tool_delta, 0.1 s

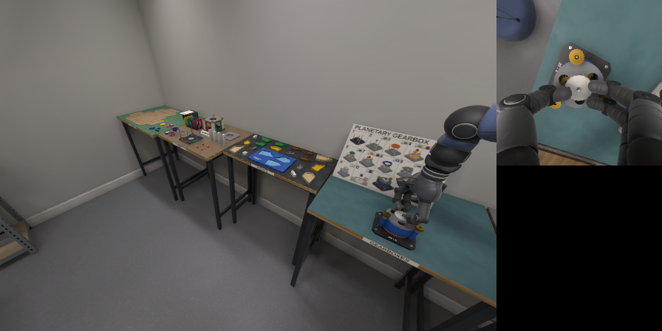R 579 520 447, -1 100 0, 27 0 96, 24, tips 0 -23 158, 15 23 160, -15 23 160. Base. Camera 614, 0 56 83, 100 1 0

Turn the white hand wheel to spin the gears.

R500500500499501455501t500499500i500500500m500500500 B500500500
